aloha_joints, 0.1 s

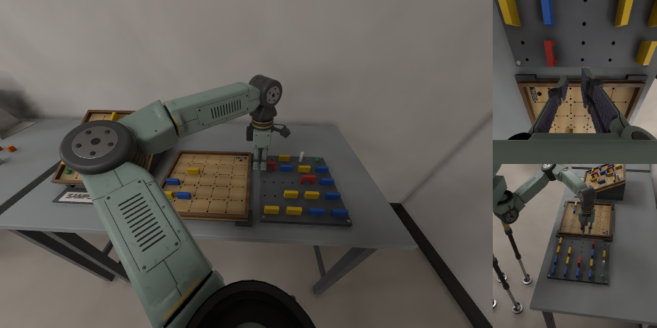R joints -54 111 81 104 67 93 37, 695 -18 96, 0 0 -100, -100 0 0, 22. Torso joints 579. Base. Camera 240 5 495, 74 4 -67, 6 -100 0
[-0.936, 1.935, 1.419, 1.818, 1.174, 1.620, 0.647, 0.18, 0.579, 0.000, 0.000, 0.000]

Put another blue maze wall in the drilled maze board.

[-0.779, 1.944, 1.460, 1.723, 1.183, 1.609, 0.594, 0.18, 0.579, 0.000, 0.000, 0.000]
